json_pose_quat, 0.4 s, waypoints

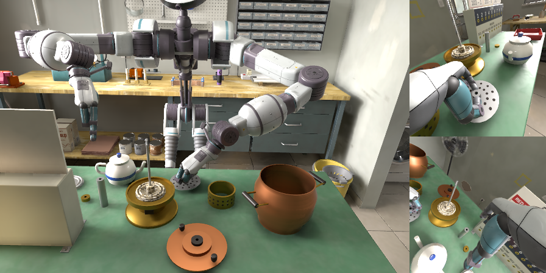R 655 -280 1092, 0 0 -100, 95 31 0, 84, tips 21 -13 152, 22 128 153, 9 54 96. L 598 28 844, -24 -29 -93, -79 62 1, 7, tips 24 -38 133, 26 -76 135, 9 -56 78. Base. Camera 1518 78 1482, -90 2 -43, 1 100 2
{"right": {"position": [0.655, -0.280, 1.092], "rotation": [0.002, 0.587, 0.809, -0.001], "gripper": 0.084, "thumb": [0.021, -0.013, 0.152], "index": [0.022, 0.128, 0.153], "middle": [0.009, 0.054, 0.096]}, "left": {"position": [0.598, 0.028, 0.844], "rotation": [0.174, 0.430, -0.882, 0.081], "gripper": 0.007, "thumb": [0.024, -0.038, 0.133], "index": [0.026, -0.076, 0.135], "middle": [0.009, -0.056, 0.078]}, "base": [0.000, 0.000, 0.000]}

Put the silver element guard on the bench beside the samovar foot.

{"right": {"gripper": 0.077, "thumb": [0.021, -0.006, 0.153], "index": [0.021, 0.126, 0.154], "middle": [0.009, 0.054, 0.093]}, "left": {"position": [0.597, 0.028, 0.838], "rotation": [0.173, 0.428, -0.882, 0.090], "gripper": 0.000, "thumb": [0.025, -0.046, 0.130], "index": [0.028, -0.068, 0.132]}}
